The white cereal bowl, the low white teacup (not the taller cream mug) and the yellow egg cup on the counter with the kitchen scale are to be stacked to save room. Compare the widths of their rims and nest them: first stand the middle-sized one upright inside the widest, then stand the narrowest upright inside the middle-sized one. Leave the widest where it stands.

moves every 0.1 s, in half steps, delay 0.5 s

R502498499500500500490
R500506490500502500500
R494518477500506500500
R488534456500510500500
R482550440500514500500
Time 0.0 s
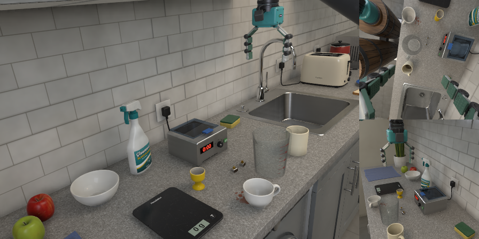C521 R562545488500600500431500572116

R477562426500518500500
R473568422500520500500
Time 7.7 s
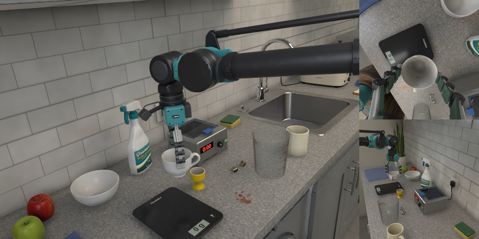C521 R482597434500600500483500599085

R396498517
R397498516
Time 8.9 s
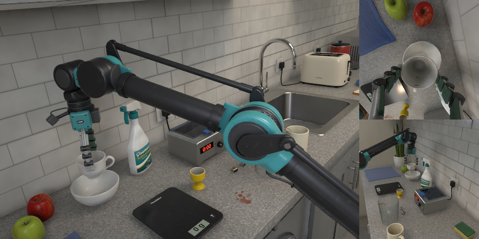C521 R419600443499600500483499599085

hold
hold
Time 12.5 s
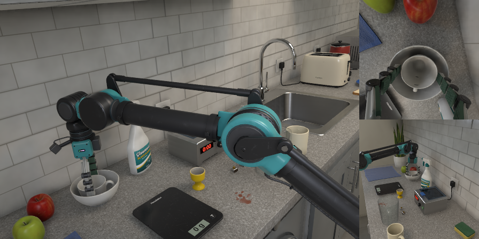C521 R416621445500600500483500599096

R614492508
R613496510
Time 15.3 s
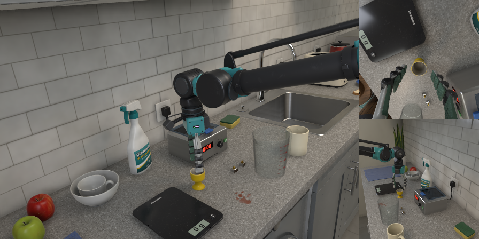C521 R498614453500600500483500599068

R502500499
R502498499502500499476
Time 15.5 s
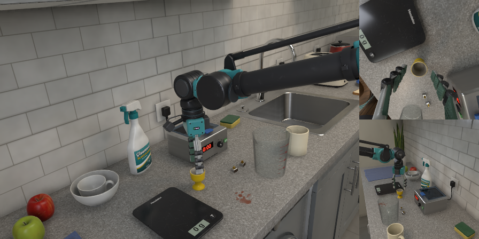C521 R498616453500600500483500599068

R502498499
hold
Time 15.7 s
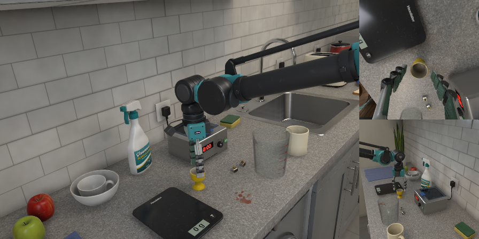C521 R499619453500600500483500599068

hold
hold
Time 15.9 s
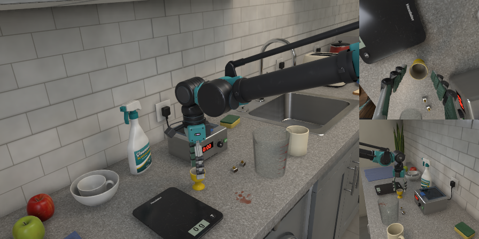C521 R499620453500600500483500599068

hold
hold
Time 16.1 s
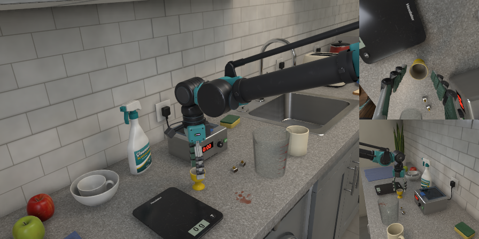C521 R499620453501600500483500599068

hold
hold
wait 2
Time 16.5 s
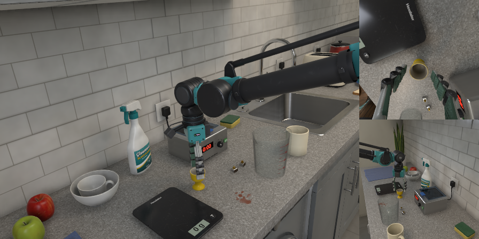C521 R499620453501600500483500599068

hold
R502496499498500501493
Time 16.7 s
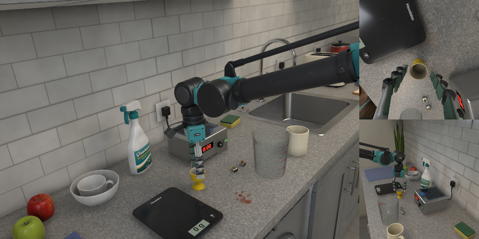C521 R499620453501600500483500599059

R502496499500500500504
hold
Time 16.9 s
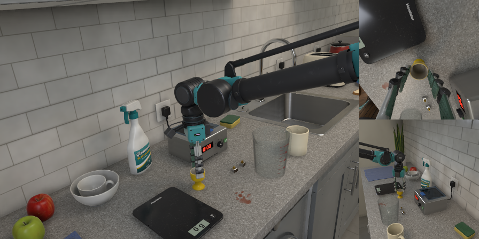C521 R499620453501600500483500599049

hold
hold
hold
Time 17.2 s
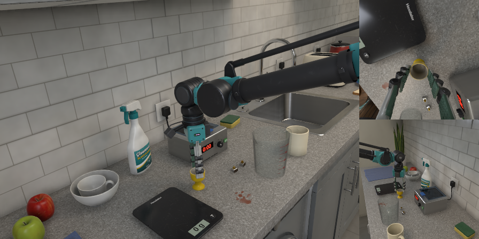C521 R499620453501600500483500599049

hold
R503480500
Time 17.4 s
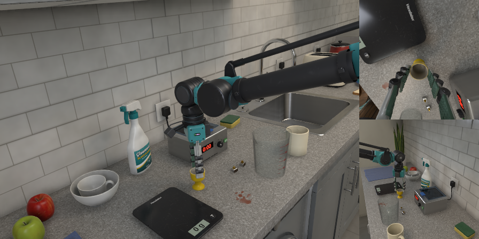C521 R499620453501600500483500599049

R502460499
R499438498
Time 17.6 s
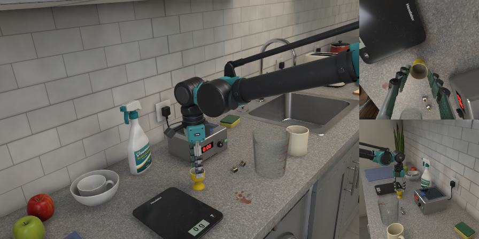C521 R499620453501600500483500599049

R490420498
R471410495
R449414494
R424434492
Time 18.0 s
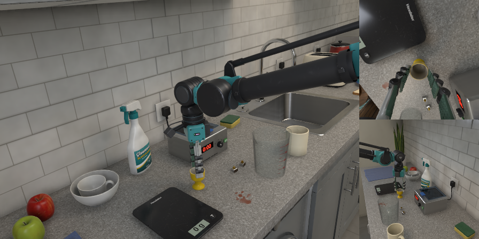C521 R499619453501600500483500599049

R406456491500498503500
R394478490
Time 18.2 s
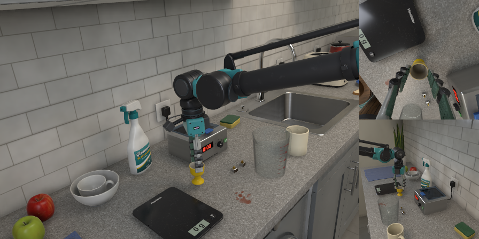C521 R498613453501600500483500599049

R394492490
R392498489
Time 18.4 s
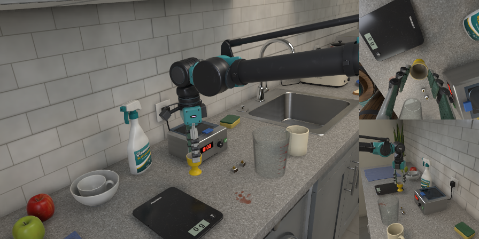C521 R496603453501600500483500599049

R392498489
R393498488
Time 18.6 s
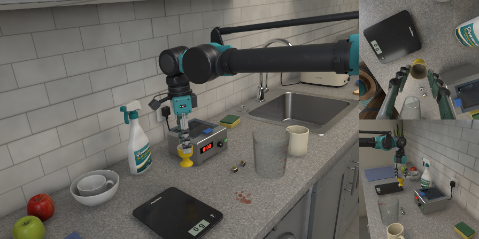C521 R488596452501600500483500599049

R393498488
R393498488
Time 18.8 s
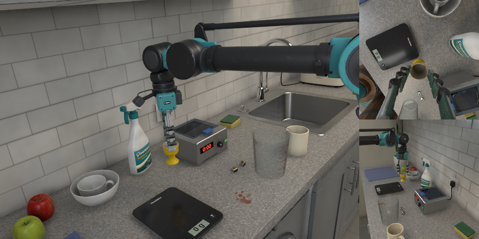C521 R477593451501600500483500598049

R394498490
R406502491
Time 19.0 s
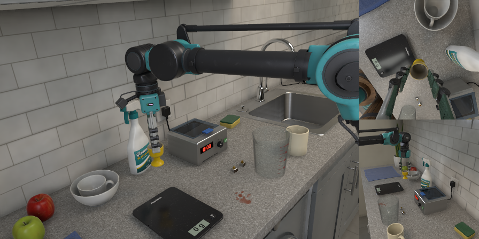C521 R465593450501600500483500598049

R417504492
R430508492502500506500
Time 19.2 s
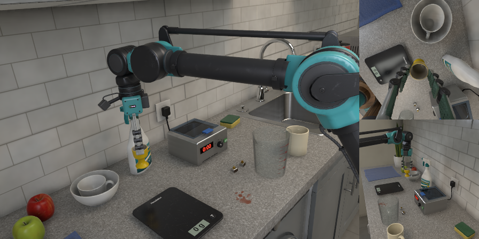C521 R453593449501600500483500598049

R441514491505502509500
R461518493
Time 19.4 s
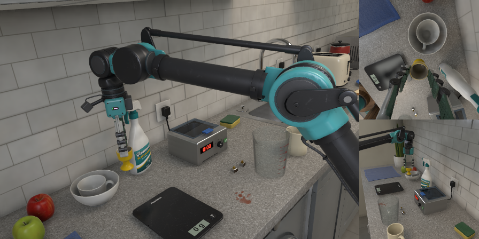C521 R441593447501600500483500598049

R480520498
R496516501
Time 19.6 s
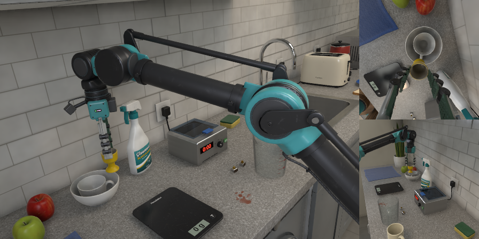C521 R431594446501600500483500598049

R502508499
hold
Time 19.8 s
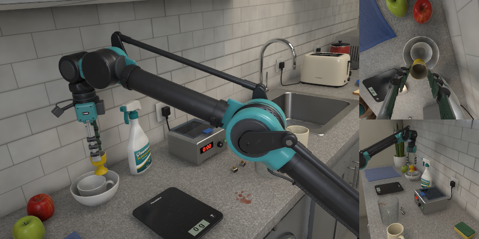C521 R422595445499600500483499598049

hold
hold
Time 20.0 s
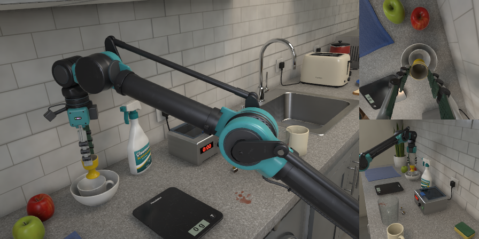C521 R417598444497600502484497599049

hold
hold
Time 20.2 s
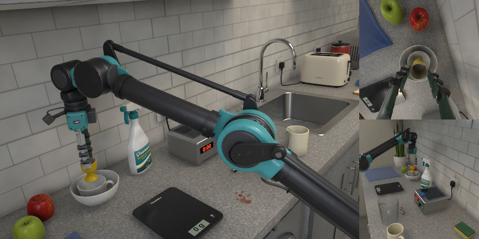C521 R416599444497600502484497599049

R506496501
hold
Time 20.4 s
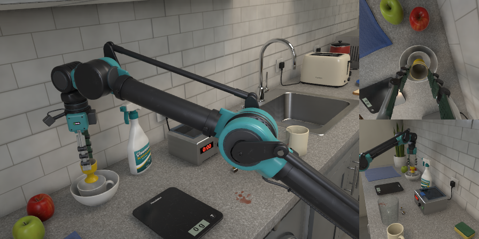C521 R416600444497600502484497599049

hold
R502498499
R500512500499498498500
R498530501496498495500
